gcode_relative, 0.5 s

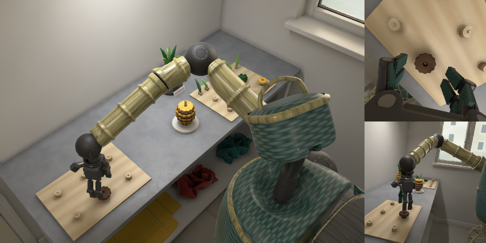R 617 260 874, -1 1 -100, 63 -77 -1, 83. Base. Camera -132 499 1997, 51 -45 -73, -66 -75 -1

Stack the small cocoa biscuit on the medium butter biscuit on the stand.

G91 G1 X0.4 Y-0.2 Z-33.6 A0.0 B0.0 C-0.5 S74.5
